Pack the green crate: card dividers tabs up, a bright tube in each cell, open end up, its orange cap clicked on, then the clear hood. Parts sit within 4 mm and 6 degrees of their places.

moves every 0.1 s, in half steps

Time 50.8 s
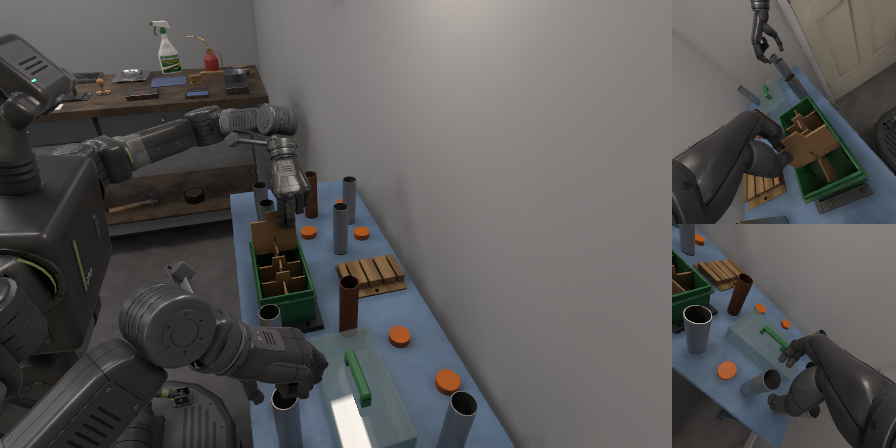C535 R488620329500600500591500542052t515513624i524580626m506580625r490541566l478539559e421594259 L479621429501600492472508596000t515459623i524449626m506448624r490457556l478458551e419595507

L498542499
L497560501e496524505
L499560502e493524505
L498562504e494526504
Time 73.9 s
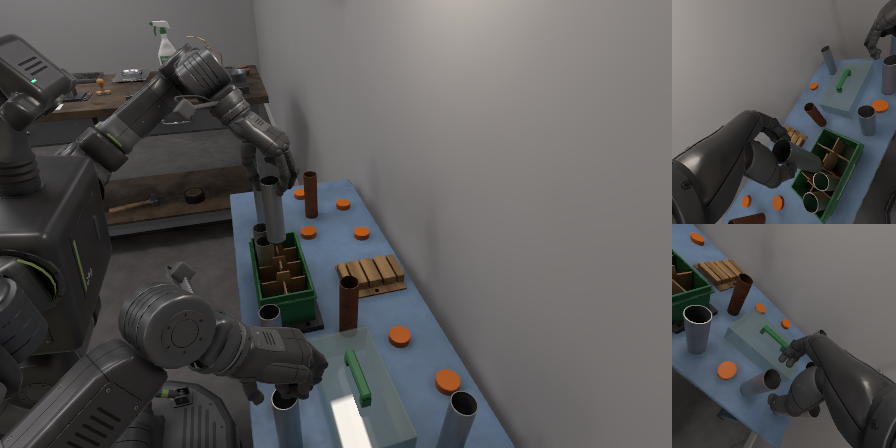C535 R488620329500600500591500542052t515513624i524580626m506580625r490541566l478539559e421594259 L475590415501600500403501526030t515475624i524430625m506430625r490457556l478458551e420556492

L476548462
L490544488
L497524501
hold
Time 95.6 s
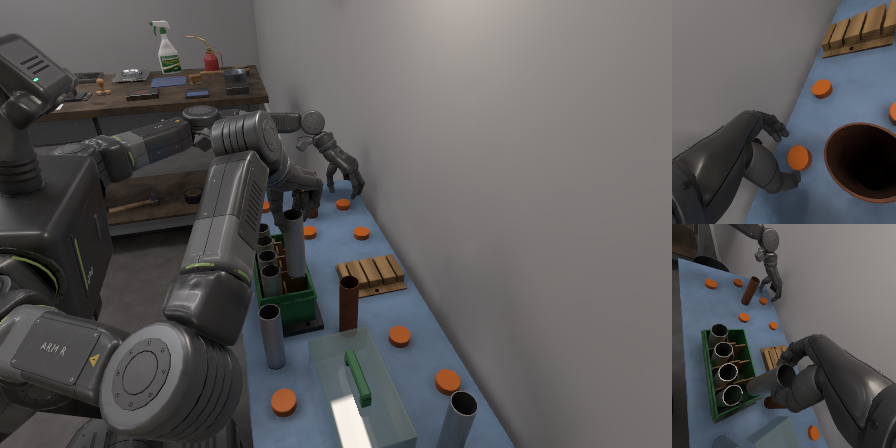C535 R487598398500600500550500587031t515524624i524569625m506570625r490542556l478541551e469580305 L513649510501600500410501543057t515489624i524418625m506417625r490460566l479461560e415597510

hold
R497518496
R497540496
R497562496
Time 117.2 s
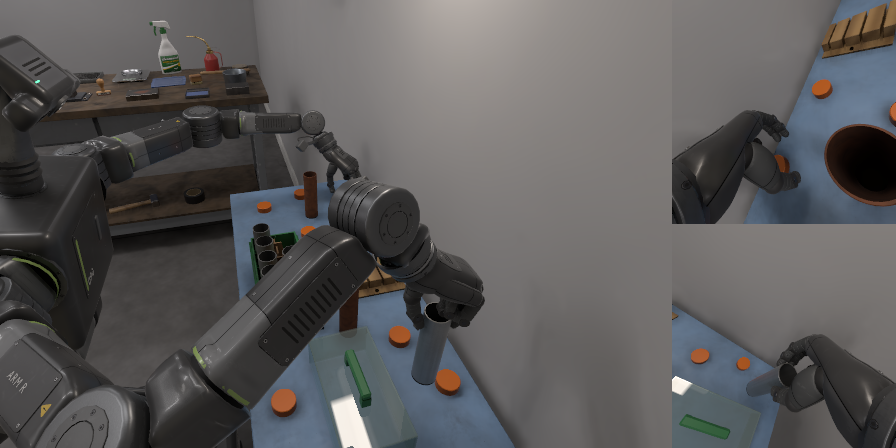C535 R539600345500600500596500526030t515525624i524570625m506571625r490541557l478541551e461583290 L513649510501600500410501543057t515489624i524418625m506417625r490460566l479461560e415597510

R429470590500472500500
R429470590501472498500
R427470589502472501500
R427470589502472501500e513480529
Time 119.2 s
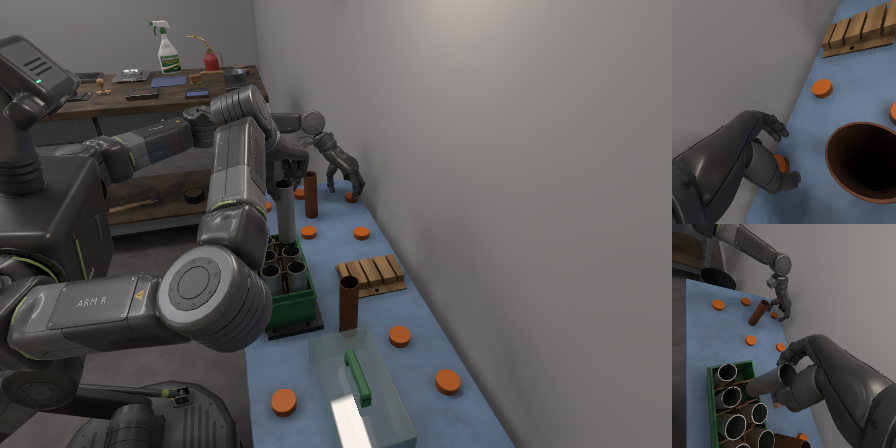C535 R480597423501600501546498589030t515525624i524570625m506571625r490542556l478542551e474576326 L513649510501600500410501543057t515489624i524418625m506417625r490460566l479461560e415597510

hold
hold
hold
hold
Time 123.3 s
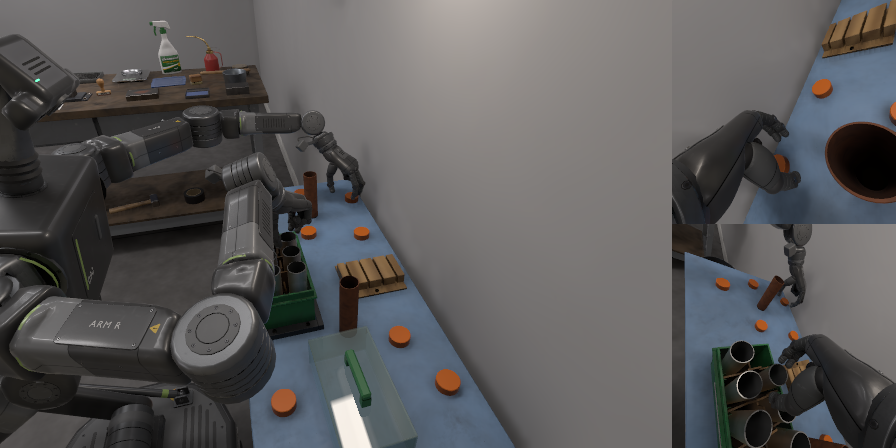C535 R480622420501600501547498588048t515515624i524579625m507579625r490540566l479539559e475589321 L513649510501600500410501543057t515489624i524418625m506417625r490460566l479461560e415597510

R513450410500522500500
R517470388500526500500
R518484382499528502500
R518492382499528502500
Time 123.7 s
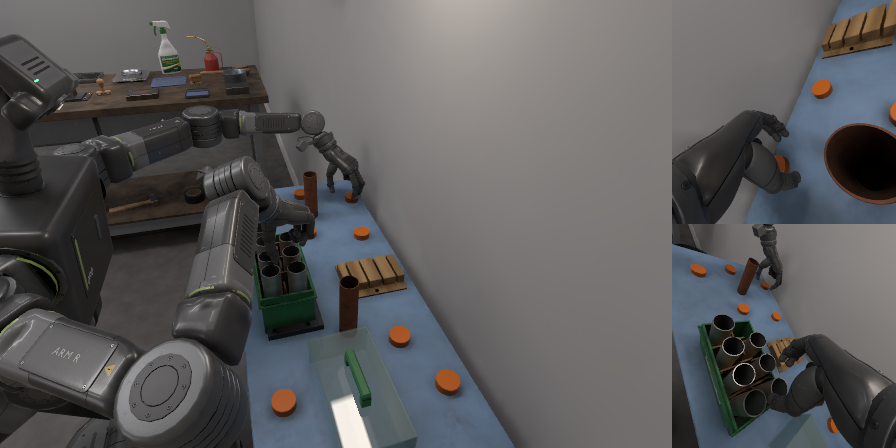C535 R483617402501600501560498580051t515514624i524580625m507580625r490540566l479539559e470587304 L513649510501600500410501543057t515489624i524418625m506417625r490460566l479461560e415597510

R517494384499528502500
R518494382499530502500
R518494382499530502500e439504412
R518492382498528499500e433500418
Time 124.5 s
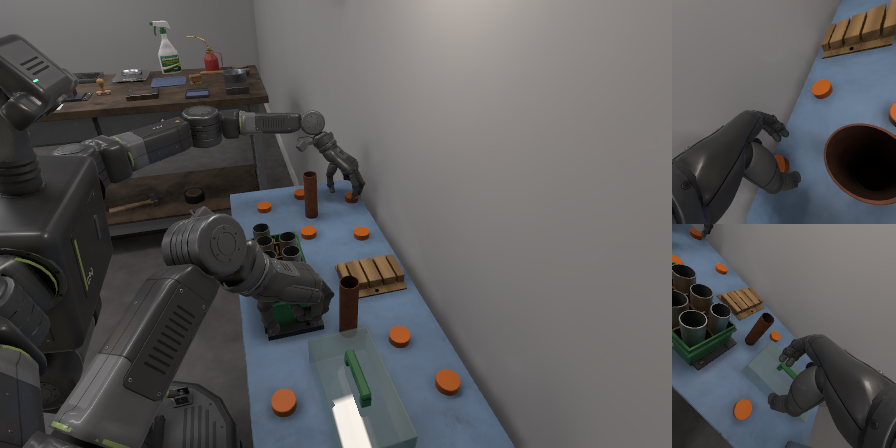C535 R490615355500600501586499550052t515514624i524580625m507581625r490540566l479539559e444590271 L513649510501600500410501543057t515489624i524418625m506417625r490460566l479461560e415597510

R518494382500530500500
R517492384498530499500
R517492384498530499500
R518492386497528501500
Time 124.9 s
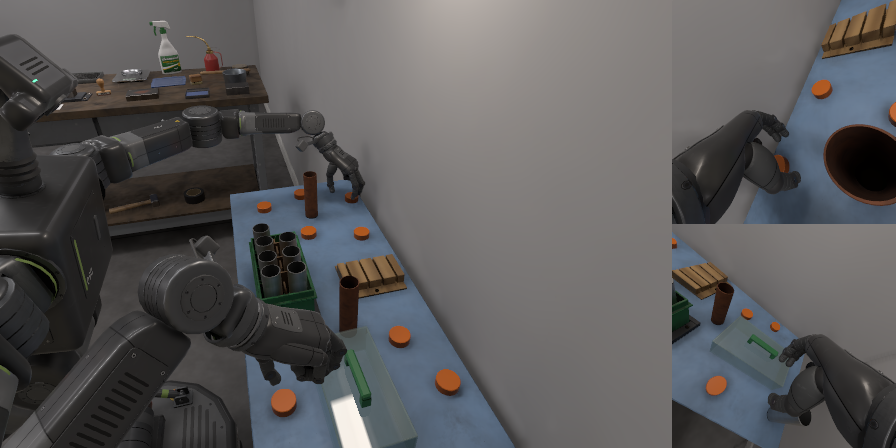C535 R494614329500600500596500529052t515514624i524580625m507581625r490540566l479539559e429593262 L513649510501600500410501543057t515489624i524418625m506417625r490460566l479461560e415597510

R518496386499528502500
R518502386500528500500
R515516401498524499500
R509534431498516499500
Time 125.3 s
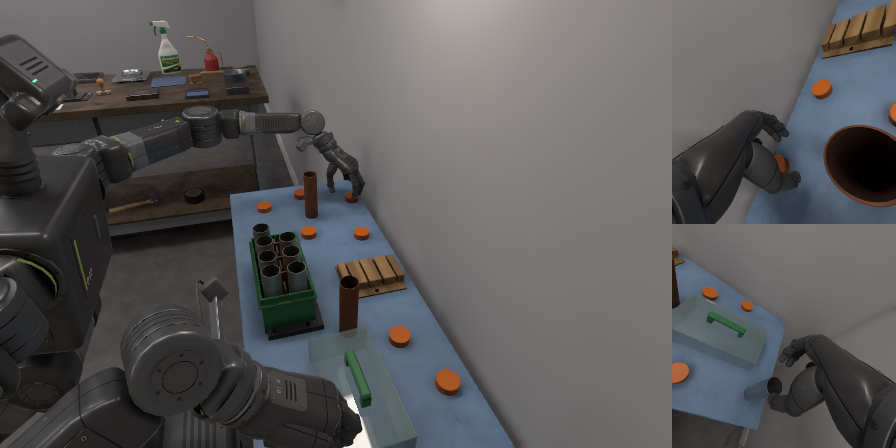C535 R498616308500600500599500512052t515514624i524580625m507581625r490540566l479539559e418595258 L513649509501600500410501543057t515489624i524418625m506417625r490460566l479461560e415597510

R504538464498510499500
R500522487
hold
R496498503500500500500
hold
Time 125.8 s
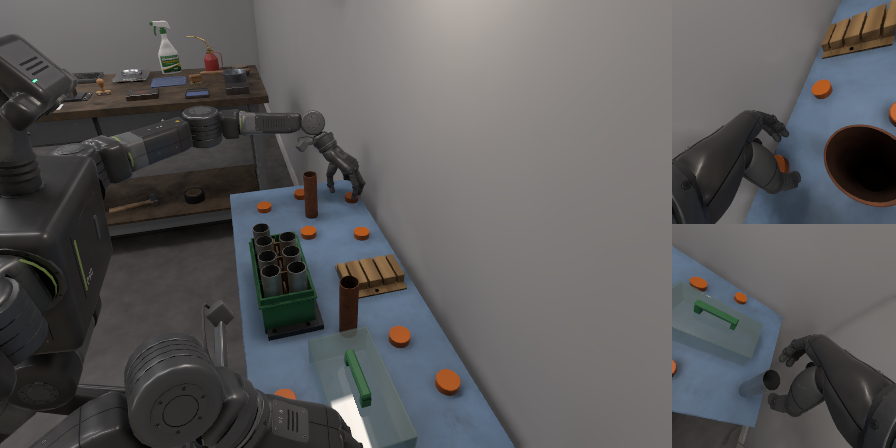C535 R498620304500600500600500509052t515514624i524580625m507581625r490540566l479539559e414595257 L513649510501600500410501543057t515489624i524418625m506417625r490460566l479461560e415597510

R497498501
hold
hold
R498498504
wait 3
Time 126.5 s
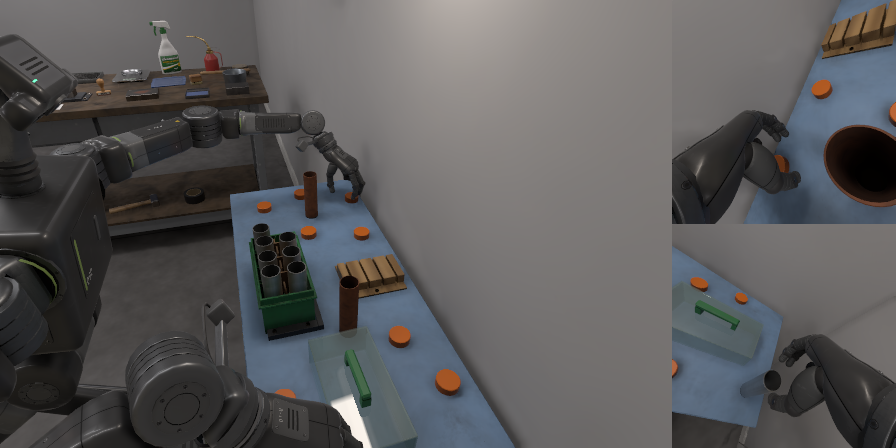C535 R498620305500600500600500509052t515514624i524580625m507581625r490540566l479539559e414595257 L513649510501600500410501543057t515489624i524418625m506417625r490460566l479461560e415597510

R496518503
R496540505t500504500i500497500m500497500
R496552503t500509500i500492500m500492500
R499546502t500512500i500488500m500488500
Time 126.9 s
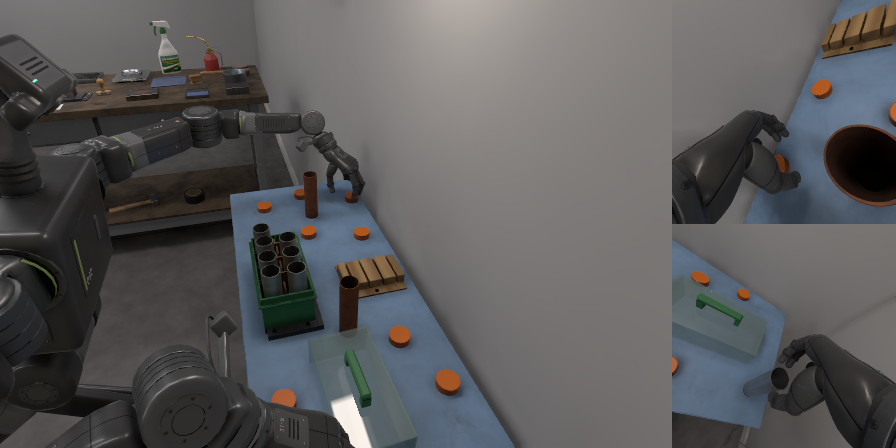C535 R498627305500600500600500509044t515518624i524577625m507577625r490540566l479539559e412595256 L513649510501600500410501543057t515489624i524418625m506417625r490460566l479461560e415597510

R499528502t500501500i500498500m500498500
R497510501t500504499i500499500m499499499r500500499
Rt501512497i499497499m499496498r500500497l501501498
Rt501521495i499490498m499490497
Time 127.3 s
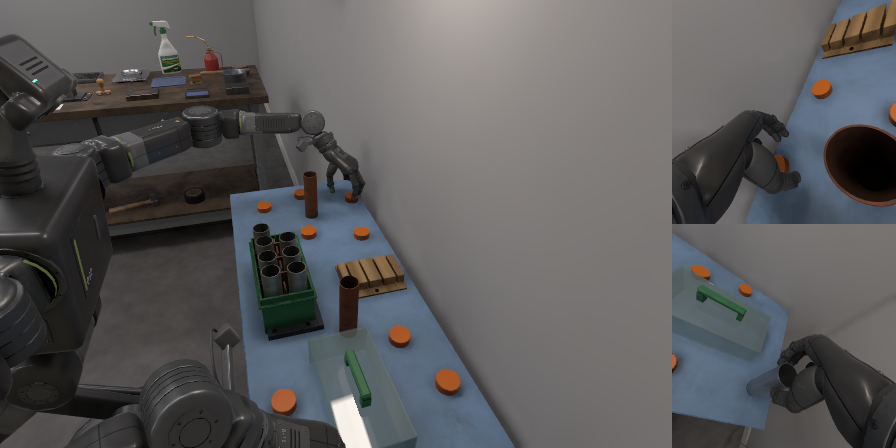C535 R498631306500600500600500509035t515523624i524572625m506573625r490540565l479539559e411595256 L513649510501600500410501543057t515489624i524418625m506417625r490460566l479461560e415597510

Rt501518495r500500497l501501497
Rt501517496i499491498m500490497r500500497
Rr500500497l500500498
R499480502r500500497l500500498
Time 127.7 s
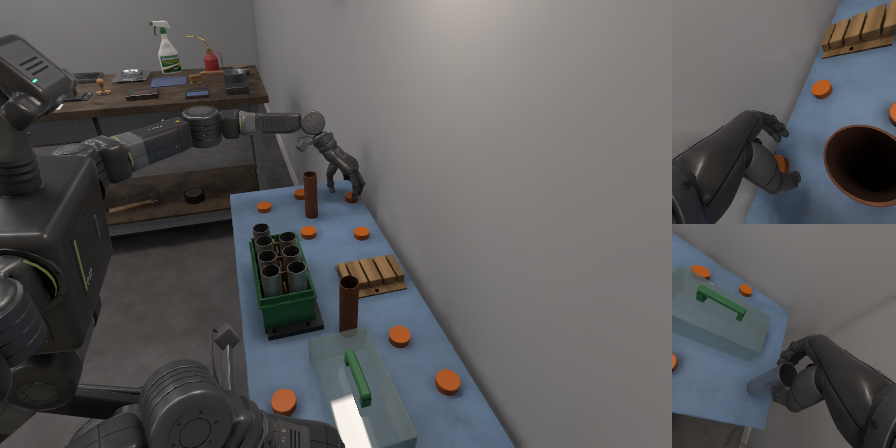C535 R498631305500600500600500509031t516525624i524571625m506572625r490540561l479540555e411595256 L513649510501600500410501543057t515489624i524418625m506417625r490460566l479461560e415597510

R499454502l500500498
R497422510r500501497l500501498
R494396522500496500500
R490390544500490500500l500501498
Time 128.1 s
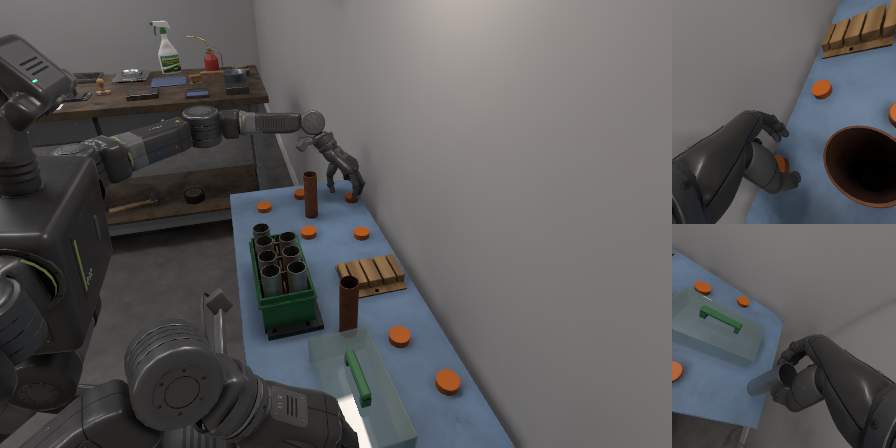C535 R498615308500600500599500511031t516525624i524571625m506572625r490541558l478541553e416595257 L513649509501600500410501543057t515489624i524418625m506417625r490460566l479461560e415597510

R484398568500486500500
R483422590500482500500r500501499l500501499e573478529 Le503500499
R479444606500478500500
R478460614500476500500
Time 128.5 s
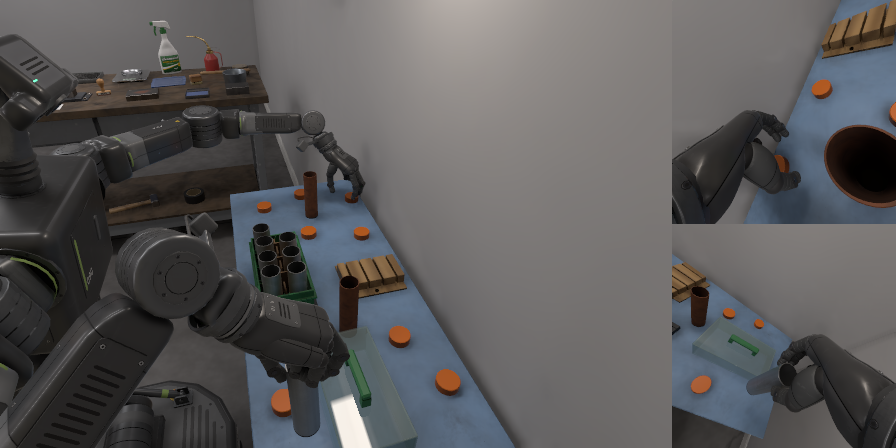C535 R495601326500600500597500524031t516525624i524571625m506572625r490542557l478542551e430591262 L513649510501600500410500543057t515489624i524418625m506417625r490460566l479461560e415597510

R475472619500474500500t500517495r499501499
R477474620500474500500
R478478618500474500500e572470553
R478478618502474501500e568466560
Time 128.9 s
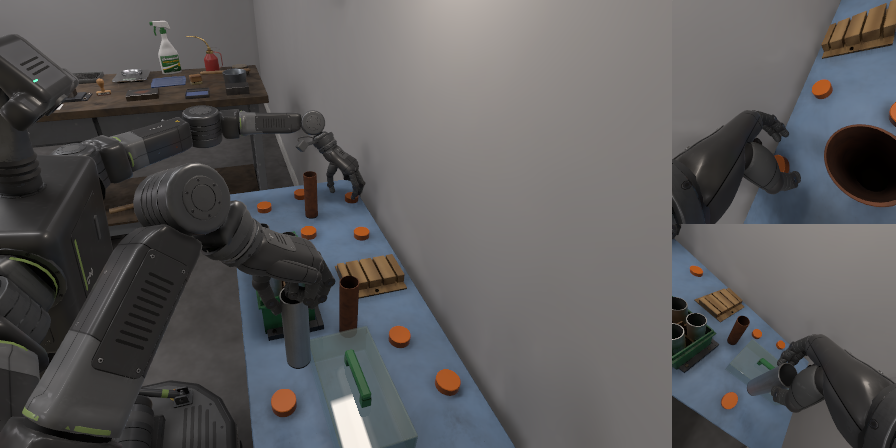C535 R491597350500600499591500541031t515525624i524570625m506572625r490542556l478542551e445586272 L513649510501600500410501543057t515489624i524418625m506417625r490460566l479461560e415597510

R475476619503476499500
R475476619500476500500
R476476617500474500500
R478478618500474500500
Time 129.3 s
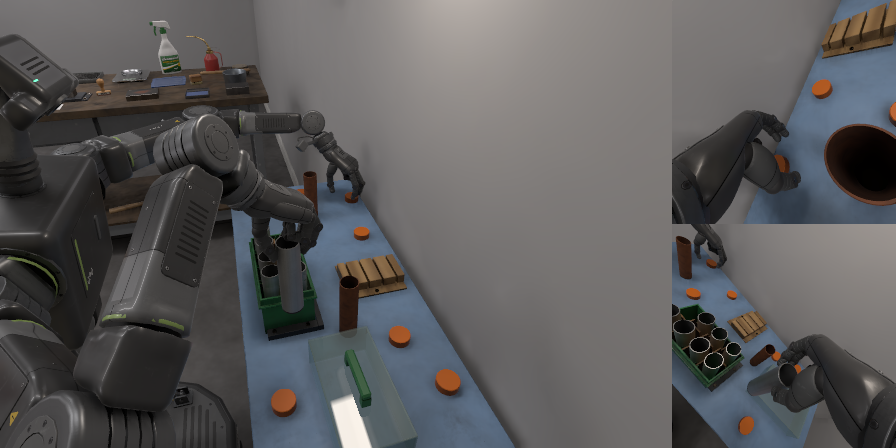C535 R487593374500600499583500556031t515525624i524570625m506572625r490542556l478542551e458579287 L513649510501600500410501543057t515489624i524418625m506417625r490460566l479461560e415597510

R478476616503476499500
R478476618503474499500e541470594
R476476617501474498500e535466597
R476478617501474498500
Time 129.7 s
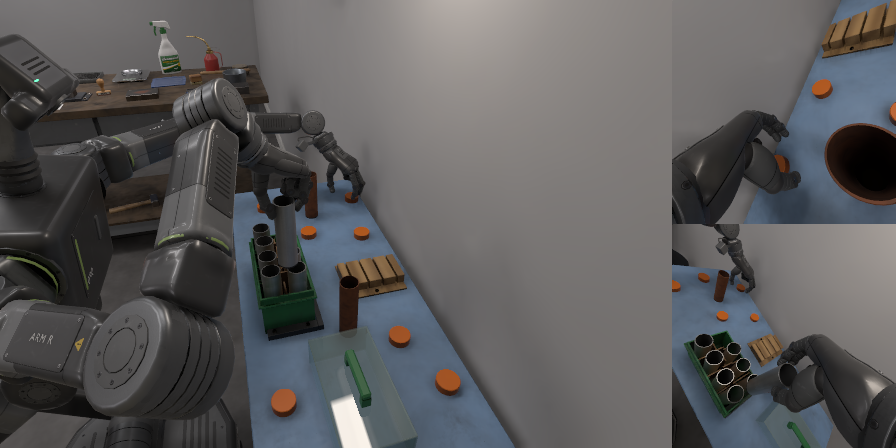C535 R483589398500600499572500570031t515525624i524570625m506572625r490542556l478542551e467573306 L513649510501600500410501543057t515489624i524418625m506417625r490460566l479461560e415597510

R476476617501476498500
R476480617503474499500
R476484617503474499500
R479504610502476501500
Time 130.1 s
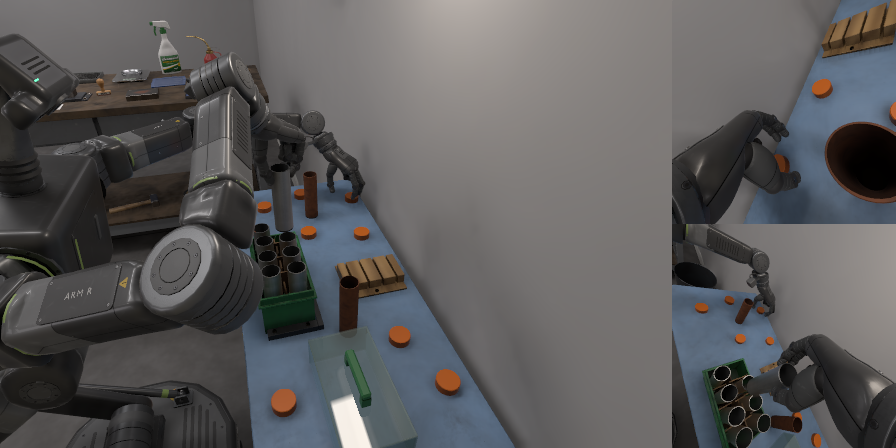C535 R479586422501600500558500581031t515525624i524570625m506572625r490542556l478542551e471569327 L513649510501600500410501543057t515489624i524418625m506417625r490460566l479461560e415597510

R479532601500478500500
R485556575501484498500
R491564540503490499500
R497550512
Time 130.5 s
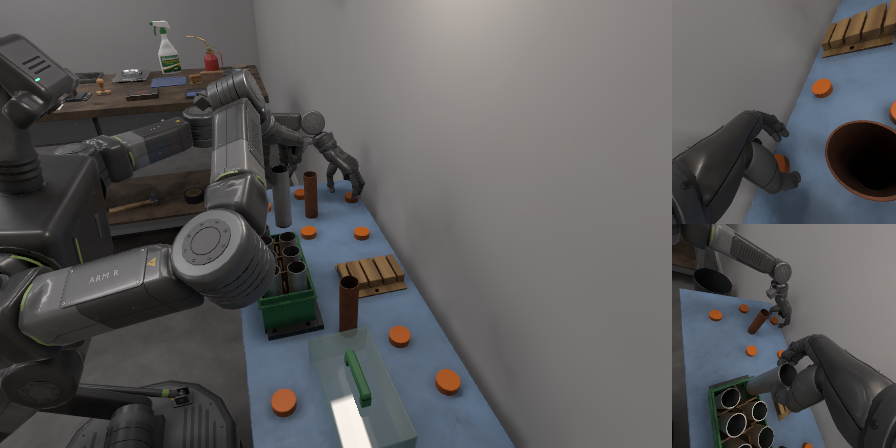C535 R477597436500600500550500587031t515525624i524570625m506572625r490542556l478542551e473573340 L513649510501600500410501543057t515489624i524418625m506417625r490460566l479461560e415597510

R497526496 L498494495500500500500
R497504496 L497496496
hold
hold
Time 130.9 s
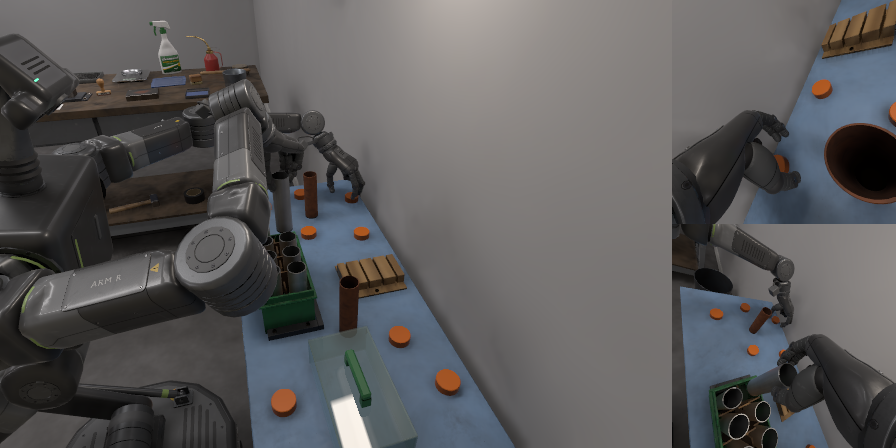C535 R476599436501600501550499587031t515525624i524570625m506572625r490542556l478542551e474575339 L513649510501600500410501543057t515489624i524418625m506417625r490460566l479461560e415597510

hold
L499496497
R499496493
R499496493
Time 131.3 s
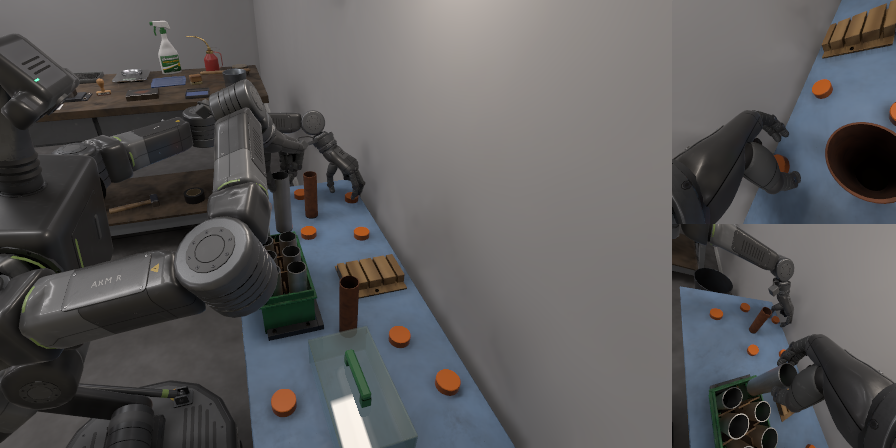C535 R477599435500600501550499587031t515525624i524570625m506572625r490542556l478542551e474575339 L513649510501600500410501543057t515489624i524418625m506417625r490460566l479461560e415597510

hold
hold
hold
R497518496498500499500
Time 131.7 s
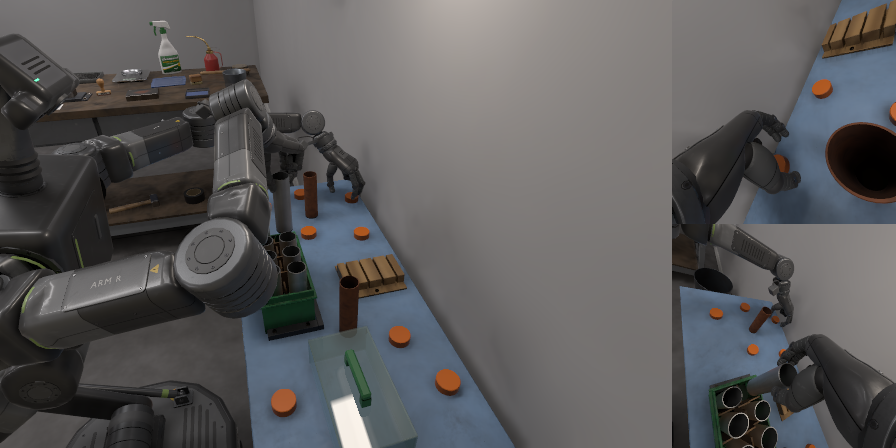C535 R477599435500600501550499587031t515525624i524570625m506572625r490542556l478542551e474575339 L513649510501600500410501543057t515489624i524418625m506417625r490460566l479461560e415597510

R495540496496500498500
R496564494
R499574497
R499580497
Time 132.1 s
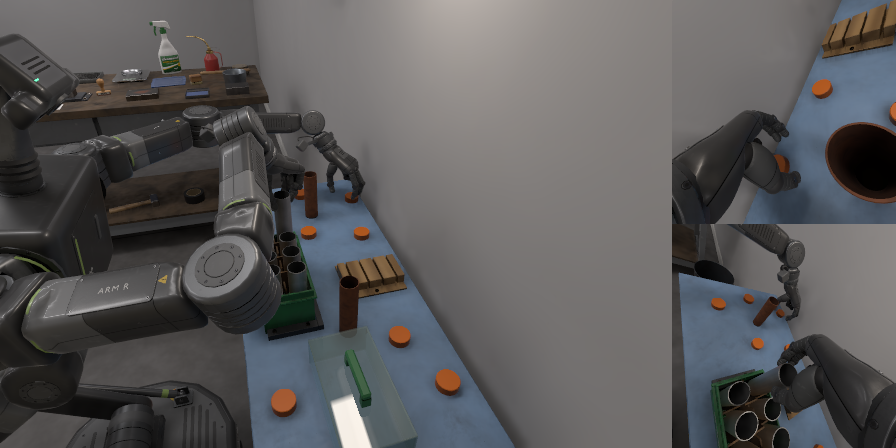C535 R476613435501600499550501587031t515525624i524570625m506572625r490542556l478542551e475580338 L513649510501600500410501543057t515489624i524418625m506417625r490460566l479461560e415597510

R499578497t502517495r500501500
R497572496
R496560498
R497546496
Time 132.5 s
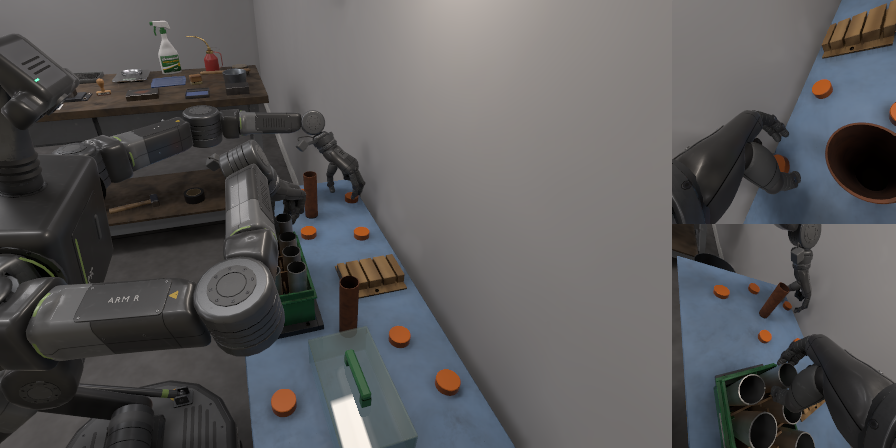C535 R476627435501600499550500587031t515525624i524570625m506572625r490543556l478542551e476589336 L513649510501600500410501543057t515489624i524418625m506417625r490460566l479461560e415597510

R499530497t501513497i499494499m500492498
R499514497t500504499i500498499m500497499
Rt500499500i500501500m500501500
Rt500499500i500501500
Rt500499500i500502500m500502500
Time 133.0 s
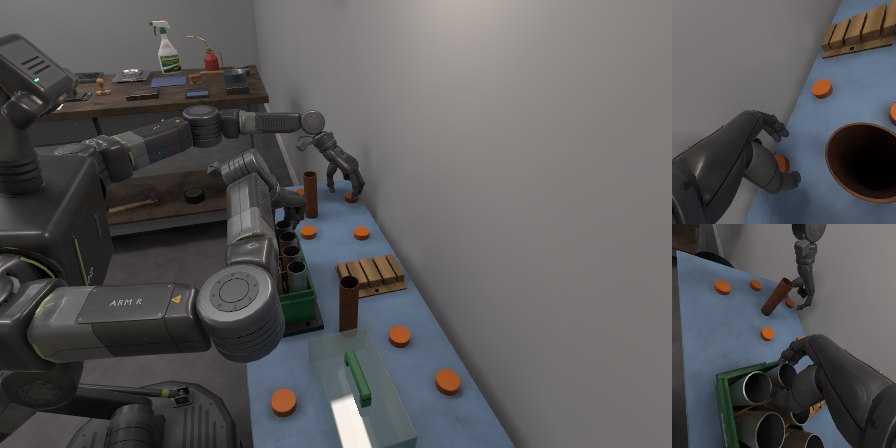C535 R476630435501600499550500587034t515523624i524572625m506573625r490543556l478542551e477591336 L513649510501600500410501543057t515489624i524418625m506417625r490460566l479461560e415597510

R499498497t500498500i500503500m500502500
Rt500497500i500503500m500503500
Ri500501500m500502500
Rt500497500i500501500r500499502l500499501
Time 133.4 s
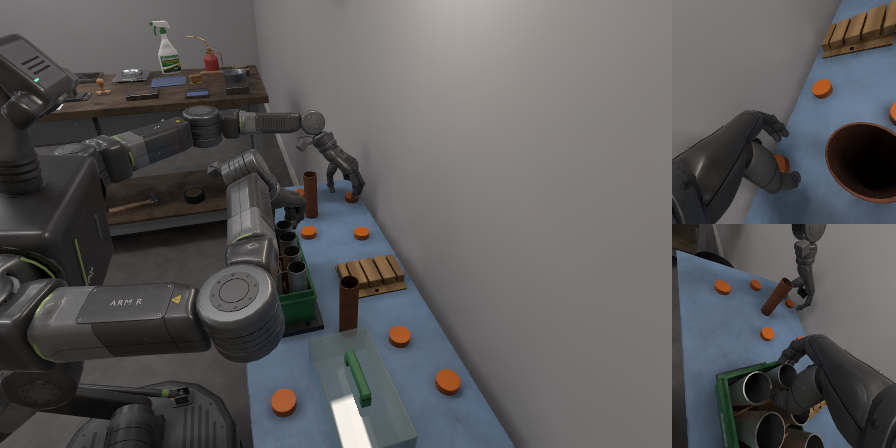C535 R476630435501600499550500587040t515520624i524575625m506576625r490543556l478542551e477591336 L513649510501600500410501543057t515489624i524418625m506417625r490460566l479461560e415597510

Rt500497500r500500504l500500503
Ri500501500r500498505l500499504
Rr500499503
Rr500500502l501497504
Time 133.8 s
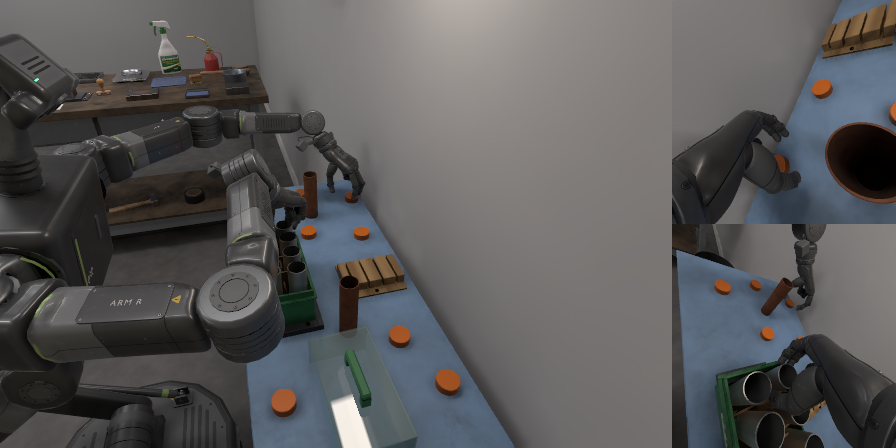C535 R476630435501600499550500587043t515518624i524576625m506576625r490541561l478541555e477591336 L513649510501600500410501543057t515489624i524418625m506417625r490460566l479461560e415597510

Ri500501500r500500502l501498503
Rr500500502l501499503
Rr500500502
R499482497r500500502
R503456495
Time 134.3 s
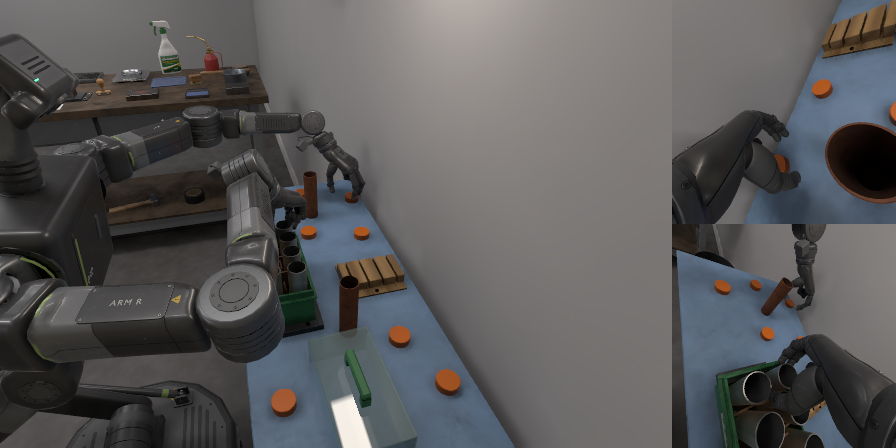C535 R476629435501600499550500587044t515518624i524576625m506576625r490541564l479539559e477591336 L513649510501600500410501543057t515489624i524418625m506417625r490460566l479461560e415597510

R521440479500506500500t500494500i500506500m500506500r500499501
R552444454500516500500t500493500m500507500r500499501
R576460435500522500500
R589478423500524500500
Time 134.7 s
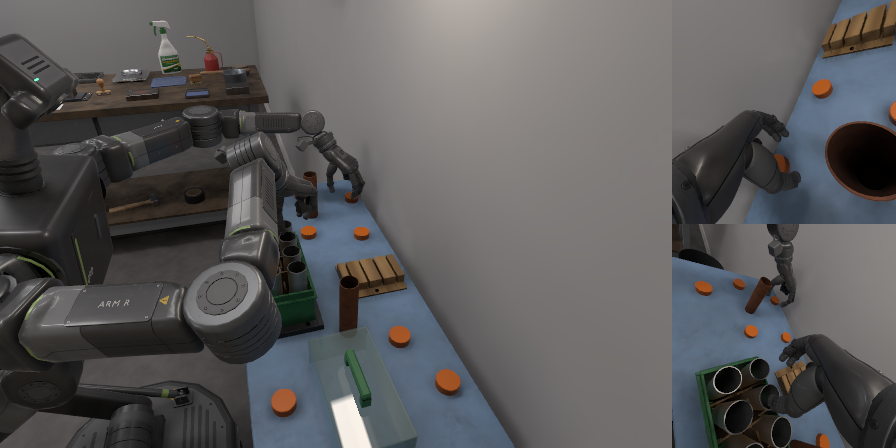C535 R485619427501600499558500582056t515512624i524582625m506583625r490540565l479539559e476586330 L513649510501600500410501543057t515489624i524418625m506417625r490460566l479461560e415597510

R590490422500526500500
R592496421500526500500
R592498422500526500500
R592500422500526500500
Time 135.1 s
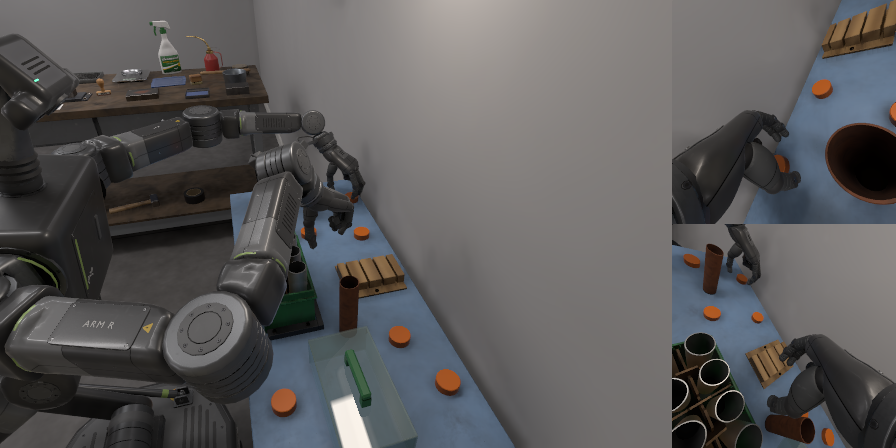C535 R504618412500600499571501570057t515511624i524582625m506583625r490540566l479539559e474587318 L513649510501600500410501543057t515489624i524418625m506417625r490460566l479461560e415597510

R592500422500526500500
R592500421501526498500
R592506422501526498500
R591514424500526500500
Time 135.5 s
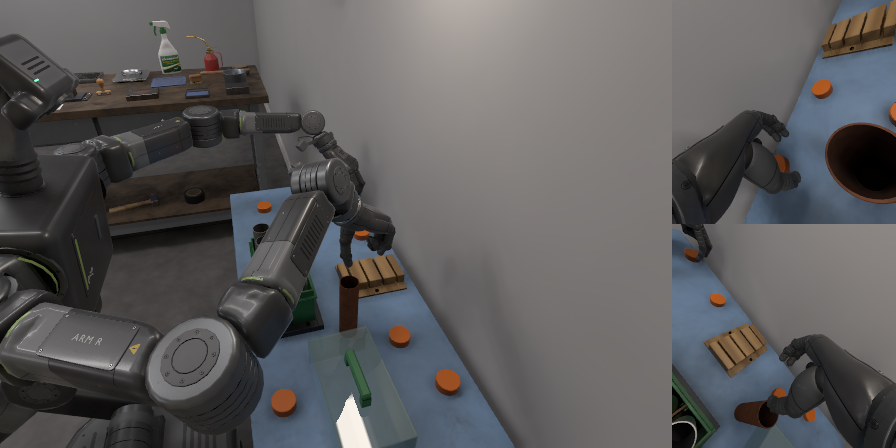C535 R522619396500600499583500556057t515511624i524582625m506583625r490540566l479539559e472588311 L513649510501600500410501543057t515489624i524418625m506417625r490460566l479461560e415597510

R584536430500524500500
R573560438500520500500
R552586454501516498500e496534485
R532602471501510498500
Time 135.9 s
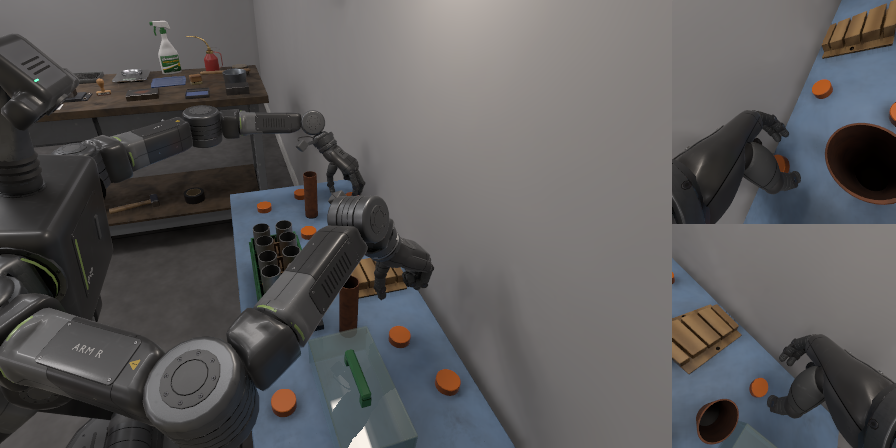C535 R537630384499600500590501544057t515511624i524582625m506583625r490540566l479539559e472593308 L513649510501600500410501543057t515489624i524418625m506417625r490460566l479461560e415597510

R514604485
R504588493
R498556499
R496526500
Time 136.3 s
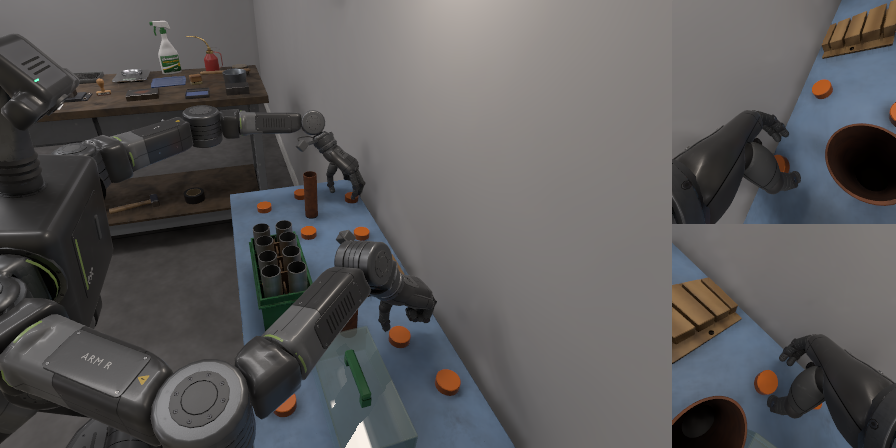C535 R539648382500600500591500543057t515511624i524582625m506583625r490540566l479539559e471601307 L513649510501600500410501543057t515489624i524418625m506417625r490460566l479461560e415597510

hold
hold
hold
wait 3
R499498502
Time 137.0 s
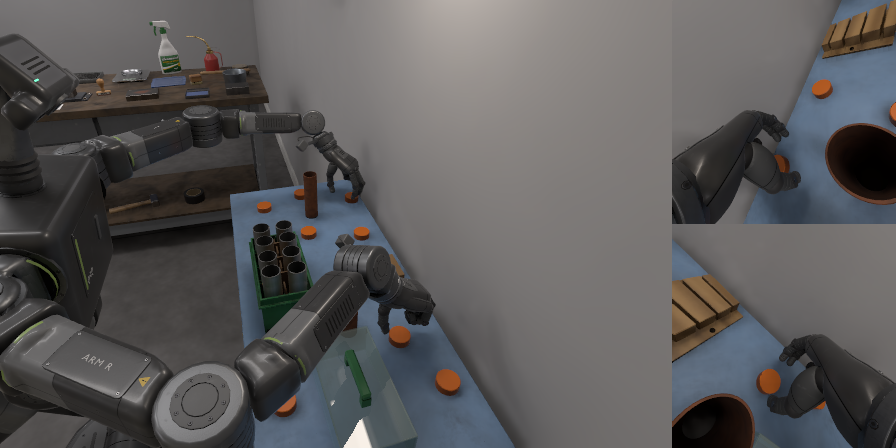C535 R539649382500600500591500543057t515511624i524582625m506583625r490540566l479539559e471601307 L513649510501600500410501543057t515489624i524418625m506417625r490460566l479461560e415597510

hold
hold
hold
R498518499500502500500
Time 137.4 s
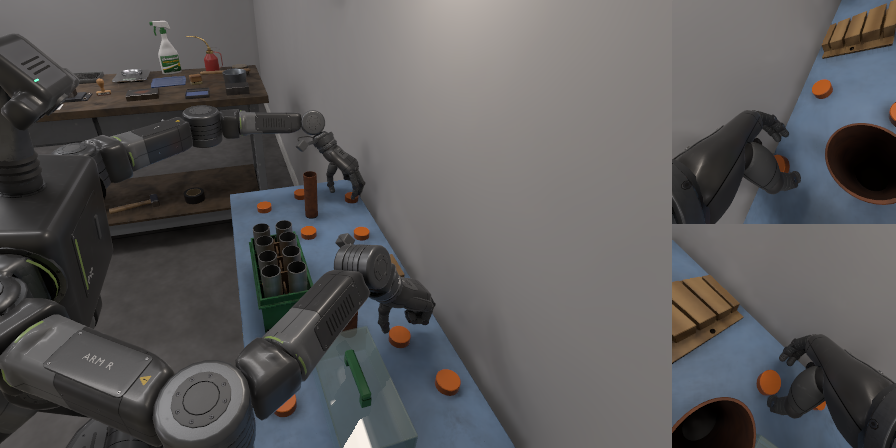C535 R539649383500600500591500543057t515511624i524582625m506583625r490540566l479539559e471601307 L513649510501600500410501543057t515489624i524418625m506417625r490460566l479461560e415597510

R498538499t500504500i500497500m500498500
R498550499t500509500i500492500m500492500
R498542499t500503501i500496501m500495501
R498526499t500505500i500498500m500498500
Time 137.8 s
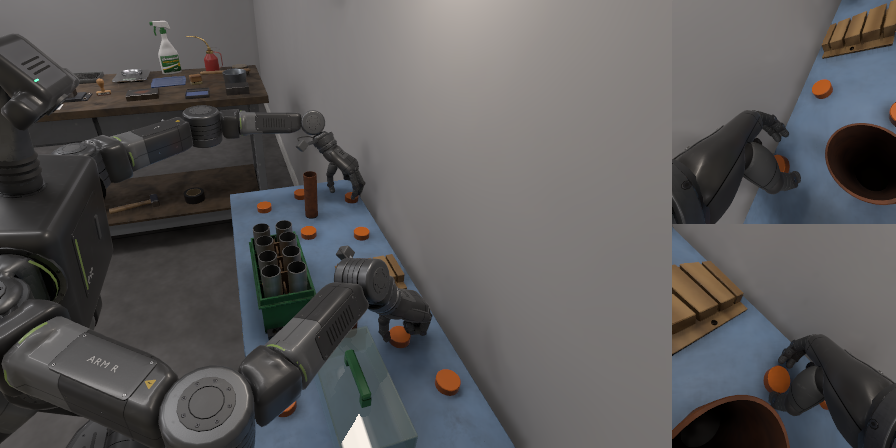C535 R539657383500600500591500542045t515517624i524577625m506577625r490540566l479539559e471605308 L513649510501600500410501543057t515489624i524418625m506417625r490460566l479461560e415597510

R498508499t500501500i500499500m500498500
Rt500504500i500495500m500495500
Rt500504500
Rt500501500i500501500m501500500
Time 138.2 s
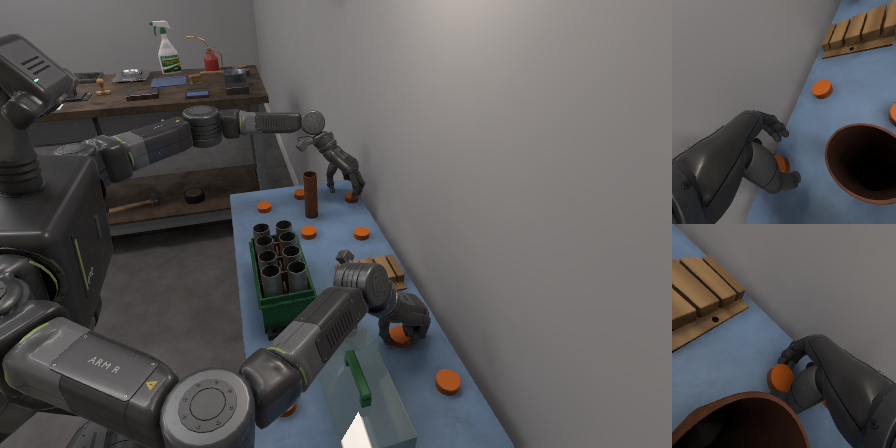C535 R539659383500600500591500542041t515519624i524574625m506575625r490540566l479539559e471606308 L513649510501600500410501543057t515489624i524418625m506417625r490460566l479461560e415597510

Rt500505499i500499500m500499499
Rt501509498i499497499m500496498r500500497l501501498
R498484499t501510498i499495499m500494498
R498458499r500500497l501500497
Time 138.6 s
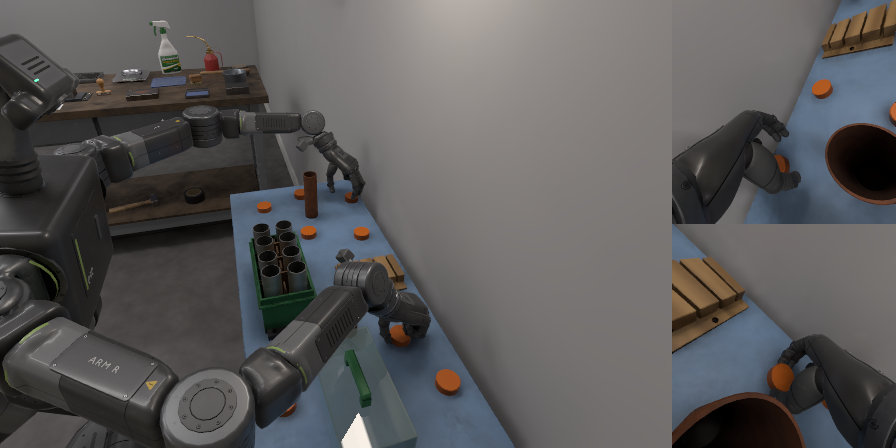C535 R539657383500600500591500542038t515521624i523574625m506574625r490540563l479540557e471605308 L513649510501600500410501543057t515489624i524418625m506417625r490460566l479461560e415597510

R498426499t500510498i500495499m500494499r500500497l500500498
R498402499l500500498
R491388500500498500500r500500497l500500498
R480386504500494500500l501501498
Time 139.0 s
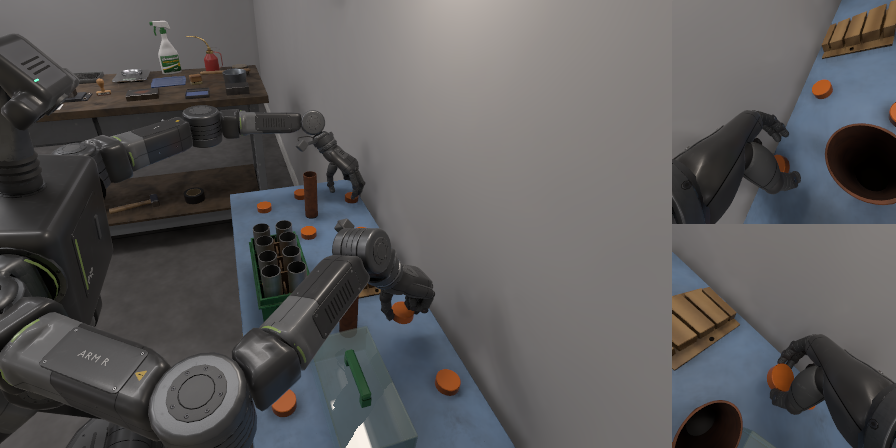C535 R538638383500600500591500542038t515521624i524573625m506574625r490540560l479539554e471598307 L513649510501600500410501543057t515489624i524418625m506417625r490460566l479461560e415597510

R463392511500490500500r500501497l501501498
R442406518500484500500
R421424526500478500500r500501498l500501498
R405446529499474502500
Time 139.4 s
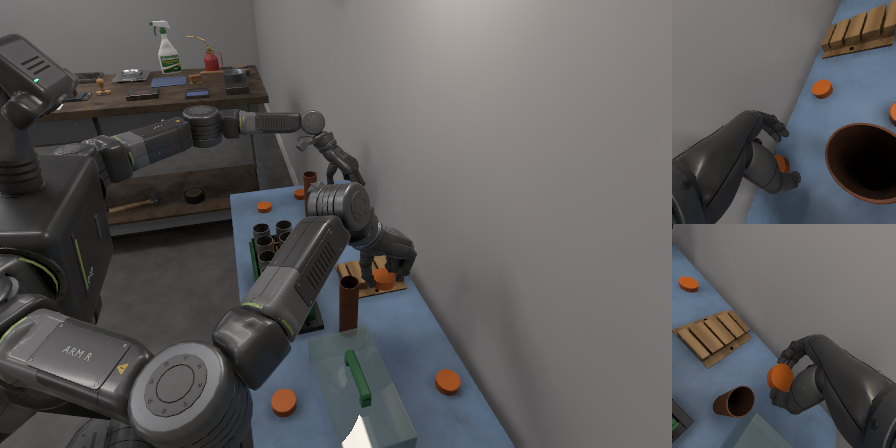C535 R526621388500600500585500553038t515521624i524573625m506574625r490541557l479541552e471590306 L513649510501600500410501543057t515489624i524418625m506417625r490460566l479461560e415597510

R396462534499472502500
R394474535500470500500r499501499l500501499
R391482536500470500500
R391484536502470501500
